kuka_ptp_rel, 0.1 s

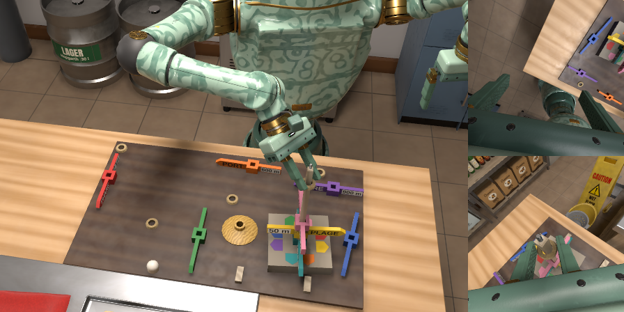R joints 116 41 -101 110 -123 57 -153, 587 -81 1052, 57 42 -71, 60 -80 0, 32. L joints 143 43 -111 95 162 -120 89, 481 240 1153, 0 0 -100, 0 -100 0, 110. Torso joints 271. Base. Camera 1270 -294 1890, -67 6 -74, 9 100 -1

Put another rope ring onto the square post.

R: PTP_REL {A1 -2.05, A2 0.01, A3 -0.72, A4 0.28, A5 -2.77, A6 -1.26, A7 1.85}
R: GRIP(22.8)
